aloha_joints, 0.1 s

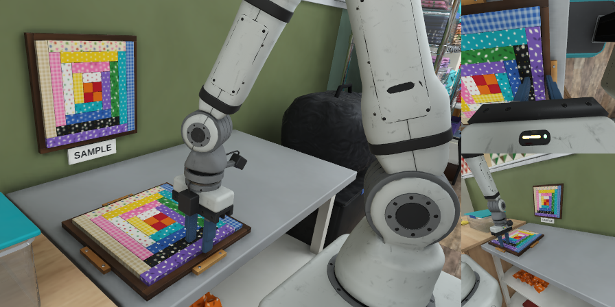R joints -25 16 142 0 21 -69, 350 133 32, 0 0 -100, -100 -6 0, 33. Torso joints 443. Base. Camera -43 513 434, 61 -70 -37, -72 -69 9
[-0.428, 0.285, 2.484, 0.001, 0.371, -1.204, 0.30, 0.443, 0.000, 0.000, 0.000]

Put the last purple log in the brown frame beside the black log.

[-0.425, 0.271, 2.481, 0.001, 0.388, -1.207, 0.64, 0.443, 0.000, 0.000, 0.000]
